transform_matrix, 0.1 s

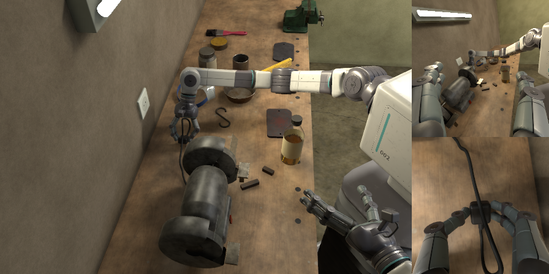R 551 -593 41, 35 32 -88, 77 -63 8, 35, tips 0 -26 146, 12 26 147, -12 26 147. L 424 49 383, -11 -99 -7, -95 13 -29, 126, tips 0 75 145, 12 -74 147, -12 -74 147. Camera 823 328 1016, -26 -65 -72, -90 43 -6
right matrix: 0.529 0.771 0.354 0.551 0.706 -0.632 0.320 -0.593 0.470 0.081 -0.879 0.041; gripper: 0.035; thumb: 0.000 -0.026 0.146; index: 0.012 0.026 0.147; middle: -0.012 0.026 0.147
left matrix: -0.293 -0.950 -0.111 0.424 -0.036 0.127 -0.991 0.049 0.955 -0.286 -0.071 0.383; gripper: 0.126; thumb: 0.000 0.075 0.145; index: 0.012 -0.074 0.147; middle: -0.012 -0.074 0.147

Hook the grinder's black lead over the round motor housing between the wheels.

right matrix: 0.529 0.771 0.354 0.551 0.706 -0.632 0.320 -0.593 0.470 0.081 -0.879 0.044; gripper: 0.019; thumb: 0.000 -0.019 0.143; index: 0.012 0.020 0.145; middle: -0.012 0.019 0.145
left matrix: -0.294 -0.949 -0.111 0.424 -0.035 0.126 -0.991 0.049 0.955 -0.287 -0.071 0.383
